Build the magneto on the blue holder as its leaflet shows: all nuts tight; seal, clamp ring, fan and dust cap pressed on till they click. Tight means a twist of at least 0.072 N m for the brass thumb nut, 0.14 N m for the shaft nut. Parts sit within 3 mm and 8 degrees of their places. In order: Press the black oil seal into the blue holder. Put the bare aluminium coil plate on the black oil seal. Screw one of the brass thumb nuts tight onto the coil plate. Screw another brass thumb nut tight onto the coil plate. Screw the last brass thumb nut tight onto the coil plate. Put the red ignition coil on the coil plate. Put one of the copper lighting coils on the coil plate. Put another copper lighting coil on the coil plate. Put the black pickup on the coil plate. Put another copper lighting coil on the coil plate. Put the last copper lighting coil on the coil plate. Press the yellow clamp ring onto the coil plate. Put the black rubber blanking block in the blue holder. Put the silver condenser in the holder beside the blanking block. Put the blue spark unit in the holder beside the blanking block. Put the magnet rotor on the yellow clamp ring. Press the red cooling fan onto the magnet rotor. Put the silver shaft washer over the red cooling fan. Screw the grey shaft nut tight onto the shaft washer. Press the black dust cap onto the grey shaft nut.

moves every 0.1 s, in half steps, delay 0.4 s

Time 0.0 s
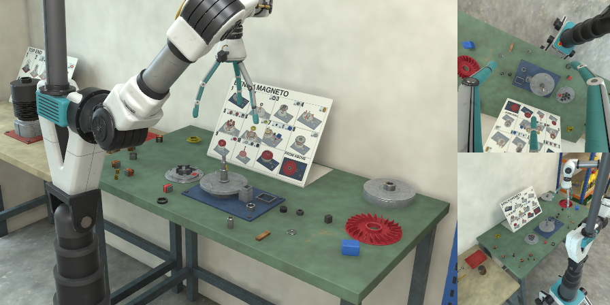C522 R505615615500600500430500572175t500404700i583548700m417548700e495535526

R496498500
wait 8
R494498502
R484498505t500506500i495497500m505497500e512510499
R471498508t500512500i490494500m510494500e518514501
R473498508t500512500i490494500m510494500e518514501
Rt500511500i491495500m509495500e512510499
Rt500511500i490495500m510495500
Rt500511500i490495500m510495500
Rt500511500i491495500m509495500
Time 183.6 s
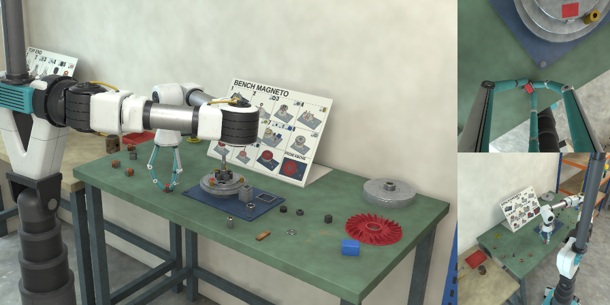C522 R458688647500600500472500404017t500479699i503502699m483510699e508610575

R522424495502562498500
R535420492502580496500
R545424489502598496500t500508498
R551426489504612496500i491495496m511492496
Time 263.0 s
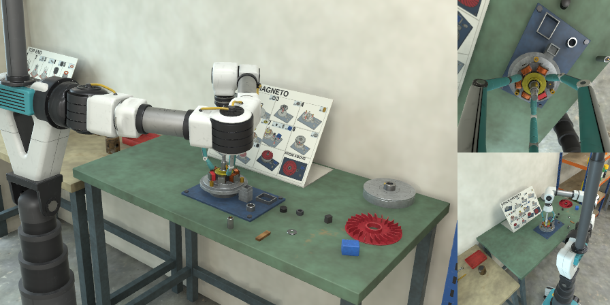C522 R500672646500600500437500422057t500465700i530518700m469517700e504607558

Rt500502499i498499499m501499499
Rt500506499i492496498m507496498
Rt500510497i487492496m513493496
Rt500510498i487492497m513492497
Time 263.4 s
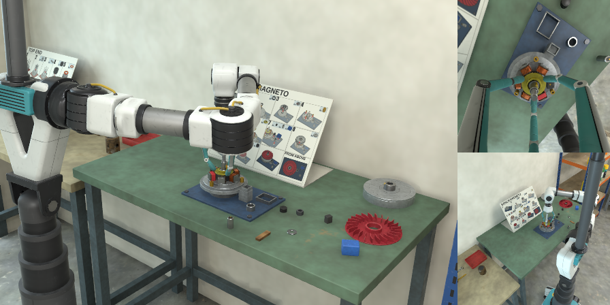C522 R500672646500600500437500422047t500470700i526515700m474515700e504607558

Rt500510498i486492496m514492497
hold
Rm514492496
hold
hold
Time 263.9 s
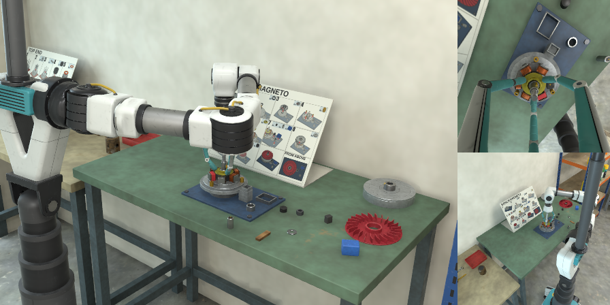C522 R500672646500600500437500422042t500474699i524514699m475514699e504607558

R496502500
R496504500
R496506500
R498508500
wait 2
R498504502
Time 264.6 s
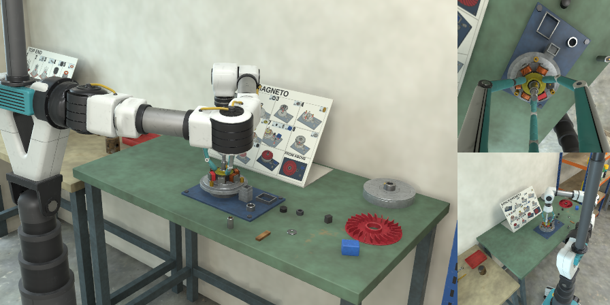C522 R500672646500600500437500423042t500474699i524514699m476514699e504607558

R496500502t500507498i489494497m511494497
R496498500t500502499i495497499m505497499
Rt500498500i499499500m501499500
R496496500t500498501i500500501m500500501
R498488500t500498501
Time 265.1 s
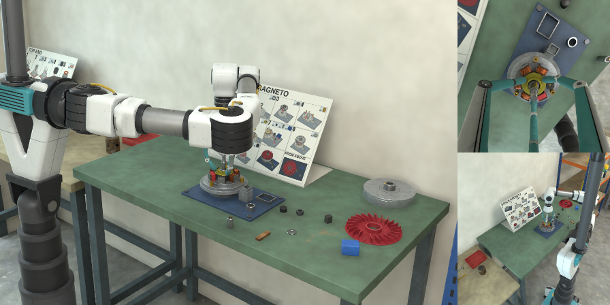C522 R500672646500600500437500423042t500474699i524514699m476514699e504607558

R498456500
R500422498e502482500
R513396491500502500500
R535394478500506500500
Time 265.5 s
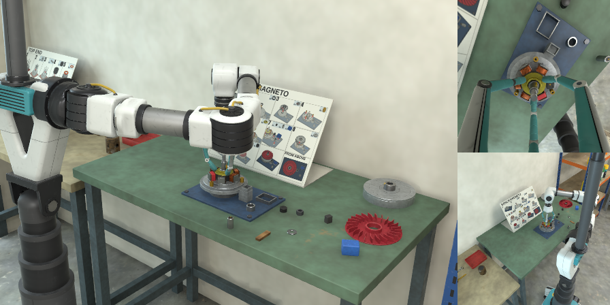C522 R500672646500600500437500422043t500473699i525514699m476514699e504607558

R571422456500512500500
R602460438500516500500
R623502425500518500500
R629530424500520500500
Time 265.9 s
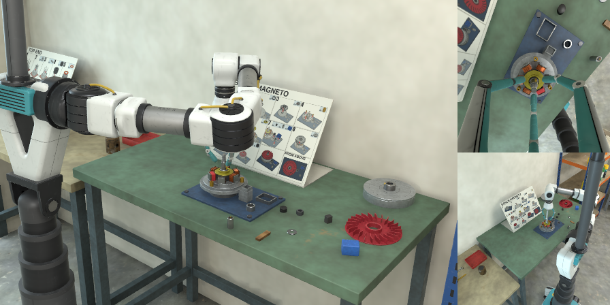C522 R502659646500600500436500423044t500472700i524514700m475514700e504604559

R629546424498522500500
R627552423498524498500
R625554423500524498500
R625554425500524496500
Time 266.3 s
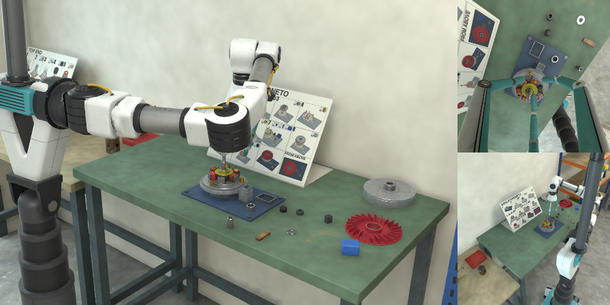C522 R516653637500600501431500428044t500472700i524514700m475514700e502604553

R625556425500524496500
R625560427500524498500
R623564427500522498500
R616566429500520498500
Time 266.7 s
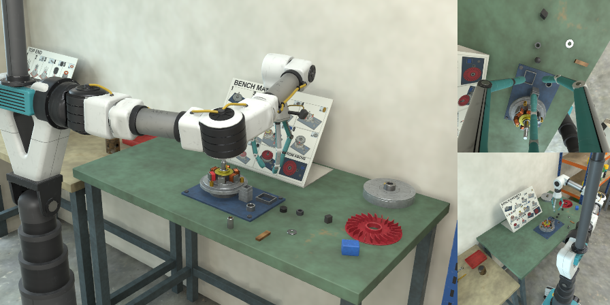C522 R539662625499600500422499438044t500472700i524514700m475514700e499605546

R598568442498518496500
R575564454498516496500
R544544475
hold
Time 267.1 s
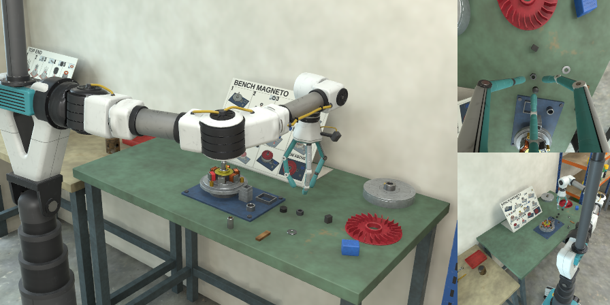C522 R561672612498600501414499450044t500472700i524514700m475514700e499606547

hold
hold
hold
hold
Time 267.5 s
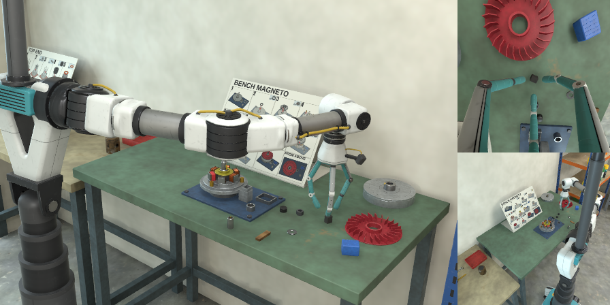C522 R576684603499600500409499458044t500472700i524514700m475514700e502608552

R498506500500494500500t500503500i496498500m503498500
R498516502500490500500t500505500i494497500m505497500
R498522502500490500500t500505500
R496520502t500505500i495497500m505497500
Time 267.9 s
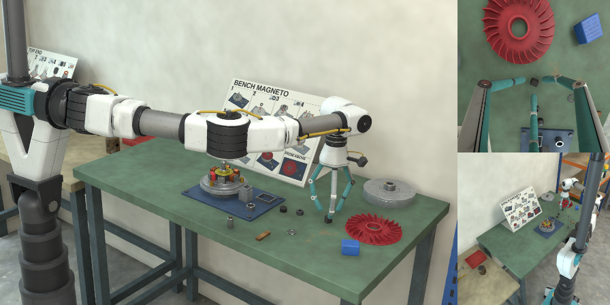C522 R576684603500600500409500458044t500472700i524514700m475514700e502608552

R496512500t500505500i495497500m505497500
Rt500505500i495497500m505497500
Rt500505500i495497500m505497500
Rt500505500i495497500m505497500
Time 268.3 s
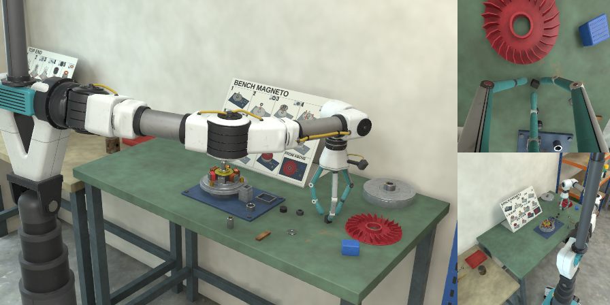C522 R576687603500600500411500454033t500477700i519511700m480512700e502608552

Rt500505500i495497500m505497500
Rt500505500i498499499m501500499
Rt500505500m501500499
Rt500501500i497499499m503499499
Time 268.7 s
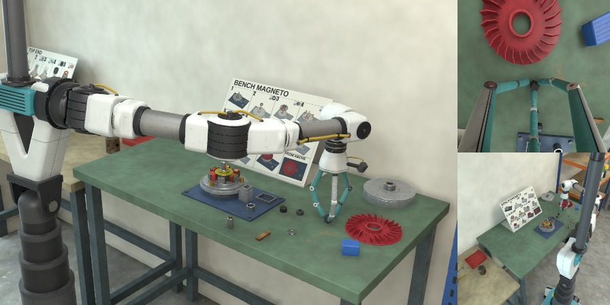C522 R576689603500600500411500454019t500483700i513508700m486508700e502609552

Rt500504498i491495497m509495497
Rt500507497i486491495m514492495
Rt500511496i483490494m517491494
hold
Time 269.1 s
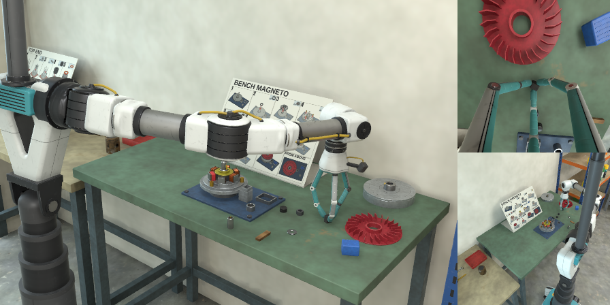C522 R576689603500600500411500454015t500488700i512507700m486508700e502609552

Ri484493493
Ri483493493m516493494
hold
hold
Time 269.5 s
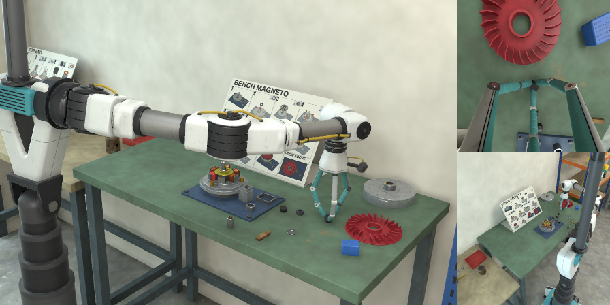C522 R576689603500600500411500454011t500489699i511505700m488506699e502609552

R486470505500496500500
R471446512500492500500
R440428528502488500500
R409430543500484500500
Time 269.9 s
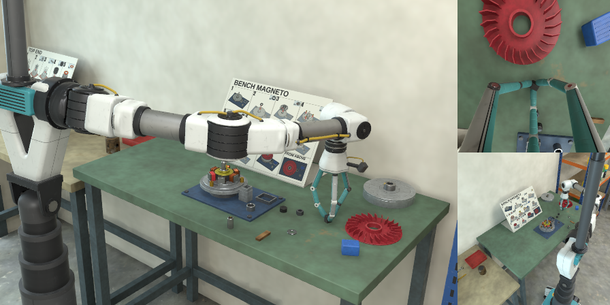C522 R576689603500600500411500454011t500489699i511505700m488506700e502609552

R386438555500480500500
R376448561500476500500
R372456562500474502500
R370460562500472502500
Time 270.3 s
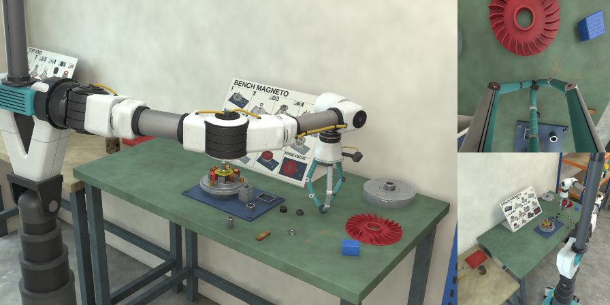C522 R569679607500600500414500449011t500489699i511505700m488506700e500607548

R370464564500474502500
R370470564500474502500
R372480564500476502500
R378492559500478502500i484493494m517494494
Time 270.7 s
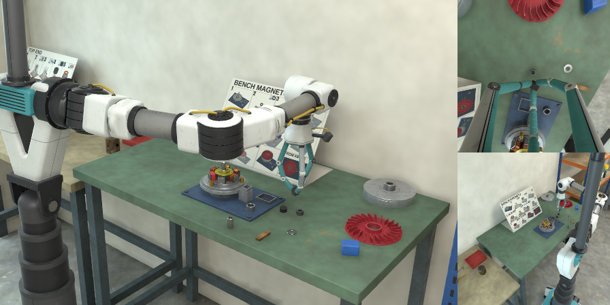C522 R550672617501600500421501438011t500489699i511506700m488506700e498605544

R405518546500484502500
R438538528500488502500
R469536514
hold
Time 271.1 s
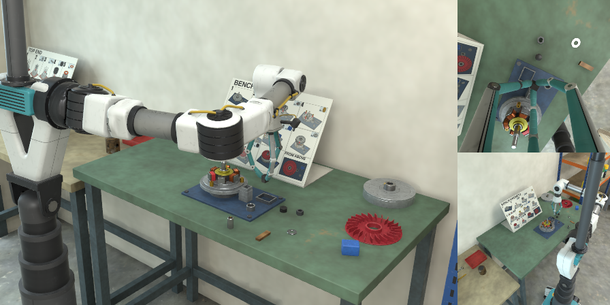C522 R529668628501600500432501427011t500489699i511506700m488506700e498605544

R494504502
hold
hold
R496500498502502500500
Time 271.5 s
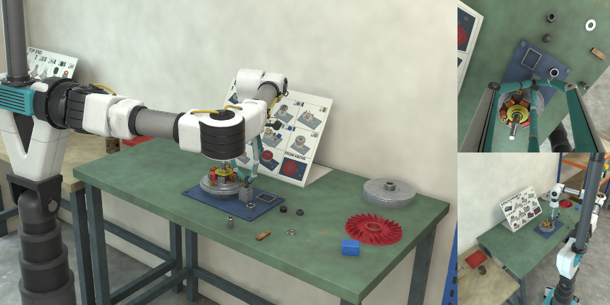C522 R519674633500600500437500423011t500490699i511506700m488506700e499606546

R496502496502506500500i483494494
R494502496
R496504496
R496506498
R498508500
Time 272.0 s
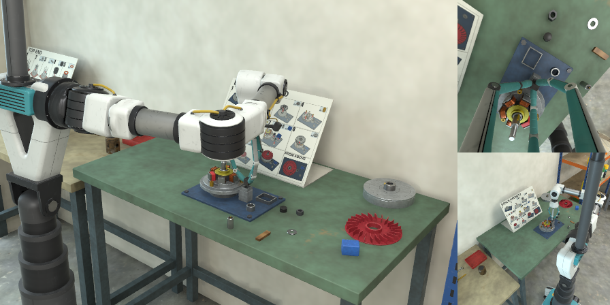C522 R519674633500600500437500423011t500490699i511506700m488506700e499606546

R498506500
hold
hold
hold
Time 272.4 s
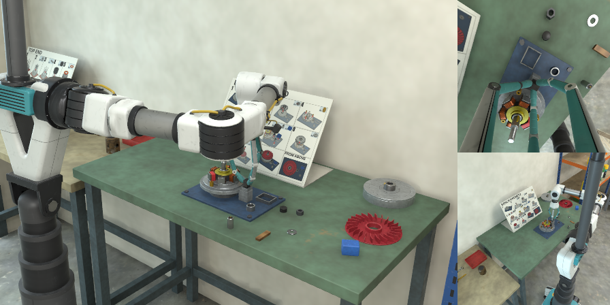C522 R518675632500600501435500424011t500490699i511506700m488506700e498606545

R496496500
hold
R496498500
R496504500
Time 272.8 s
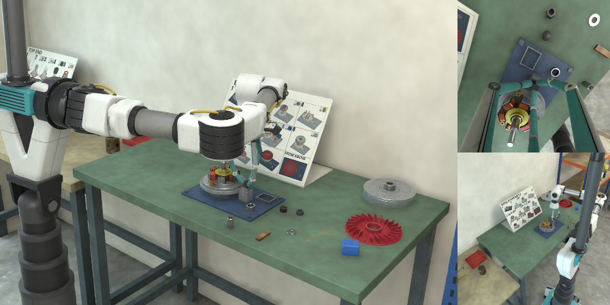C522 R518676632500600501435500424011t500490699i511506700m488506700e498606545

R496508500t500508497m517495494
R496510500
R498506500
R498504500
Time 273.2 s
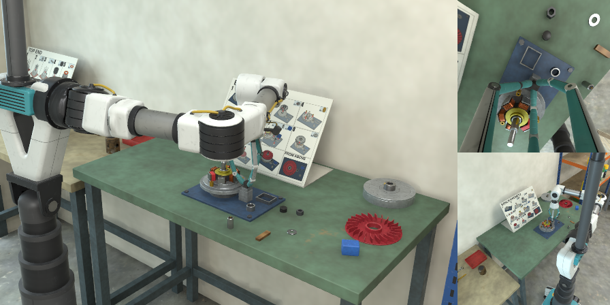C522 R518676632500600501435501424011t500490699i511506700m488506700e498606545

hold
hold
R496502500t500504499i491497497m509497497
R496500500t500499500i500500501m500500501
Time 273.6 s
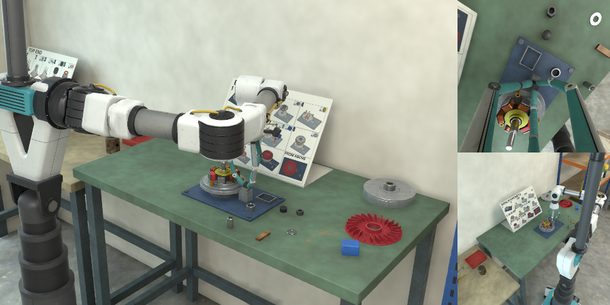C522 R518677632500600501435501424011t500490699i511506700m488507700e498606545

Ri501500500m499500500
R498498500t500498500i501501500m499501500
Rt500498500i502502500m499501499
R498496500t500497500i503502501m498502500
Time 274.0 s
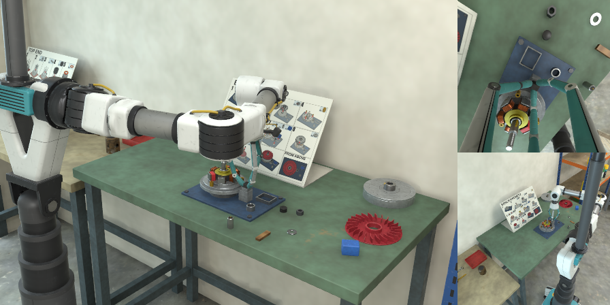C522 R518678632500600501435501424012t500490699i511507700m488507700e498606545

R496494500t500492500i509505500m493505499
R496486500t500490501i511506500m493505500
R496458498m495503499
R495430490i502501499m499500500
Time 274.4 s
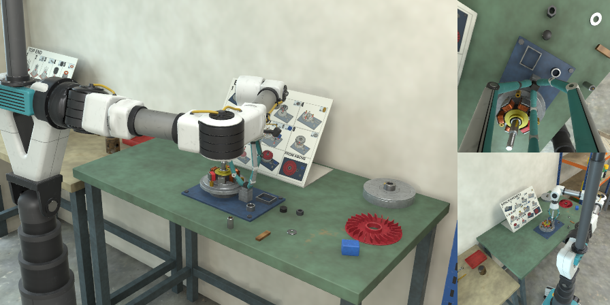C522 R518677632500600501435500424017t500487699i513507700m485508700e498606545

R484432459i499499500
R473456424t500499500i498499500e460484431
R460492391498500500500e436482402
R454522373e415482385
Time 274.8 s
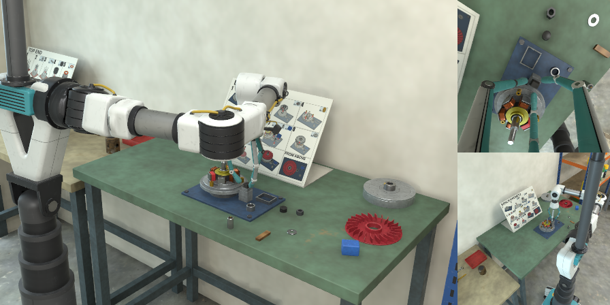C522 R518674632500600501435501424036t500477700i523513700m479512699e498606545

R450544365e397478378
R450556367e391476387
R459560389
R469560418
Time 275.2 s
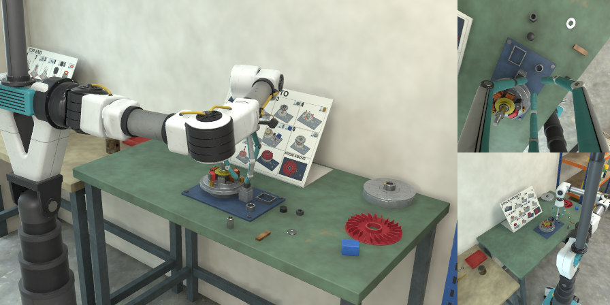C522 R514668619501600500435501424035t500476700i521512700m479512699e493603535

R481544453
hold
hold
hold
